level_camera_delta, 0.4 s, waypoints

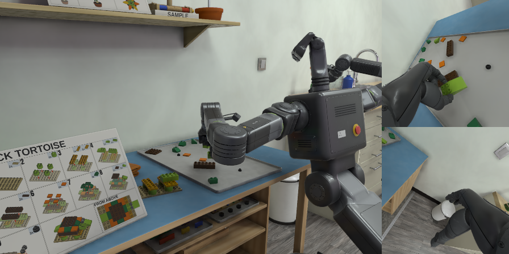R 678 250 1691, 0 100 0, -58 0 81, 96, tips 15 -12 123, 21 106 124, 4 106 125, -13 107 122, -28 104 102. L 87 416 1289, 0 100 0, 2 0 -100, 15, tips 15 -26 124, 15 -65 125, 6 -45 62, -10 -43 56, -22 -42 51. Base. Camera 1254, 0 23 97, 100 0 0

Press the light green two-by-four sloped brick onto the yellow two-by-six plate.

R500500500500500500500 L469499515500446500485t503468487i506531486m500500500r500500500l500500500 B500500500
